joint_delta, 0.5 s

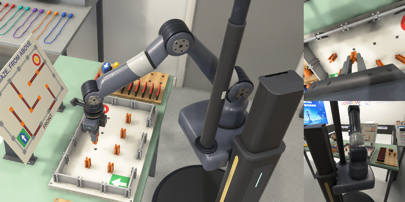R joints -86 52 67 0 61 28, 102 548 79, 0 0 -100, 85 -53 0, 17. Torso joints 507. Base. Camera -841 743 1168, 67 -30 -68, -35 -94 7

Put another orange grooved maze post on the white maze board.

R499511501502485500483 B500500500
